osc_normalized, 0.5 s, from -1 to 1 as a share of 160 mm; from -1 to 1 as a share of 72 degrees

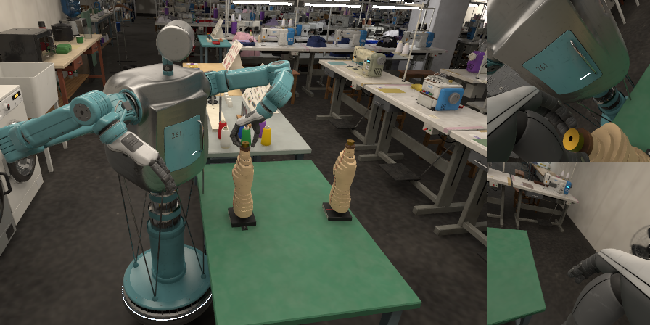R 418 -401 423, 0 31 -95, 100 0 0, 96, tips 15 -11 123, 21 103 125, 4 104 125. L 372 80 342, 0 1 -100, 88 48 0, 36, tips 15 -21 124, 24 -72 125, 6 -72 125. Base. Camera 1009 -907 866, -48 75 -46, 83 56 4

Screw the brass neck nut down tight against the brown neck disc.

[0.000, 0.000, 0.000, 0.000, 0.000, 0.000, -1.00, 0.000, 0.000, 0.000, 0.000, 0.000, 0.000, 0.000, 0.000, 0.000, 0.002, -0.006, -0.001, 0.002, -0.006, 0.771, 0.24, 0.000, 0.000, 0.000, 0.000, 0.000, 0.000, 0.000, 0.000, 0.000, 0.000, 0.000, 0.000]
